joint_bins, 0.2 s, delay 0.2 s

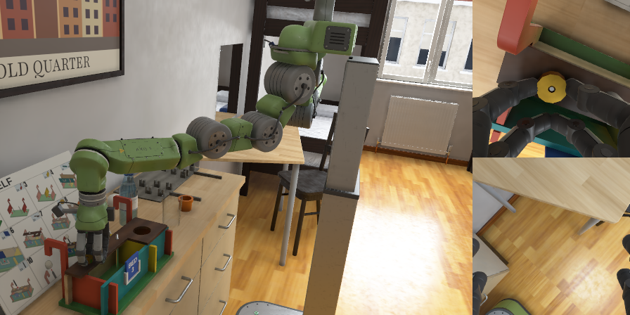R joints 91 -6 94 20 56 -110 84, 161 -721 226, 34 -28 -90, -71 -71 -5, 126, tips 18 -74 147, 18 74 147, -18 74 147, -18 -74 147. L joints 52 34 43 15 37 -113 95, 432 648 112, -1 0 -100, 34 -94 0, 20, tips 19 18 146, 18 -18 146, -18 -5 146, -18 5 145. Torso joints 749. Base. Camera -92 1393 686, 24 -92 -32, -96 -28 9

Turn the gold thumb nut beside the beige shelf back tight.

128 128 128 128 128 128 128 255 128 128 128 128 128 128 128 128 128 128 128 128 128 130 123 130 128 128 109 8 128 128 128 128 128 128 128 129 128 128 127 128 128 128 128 128
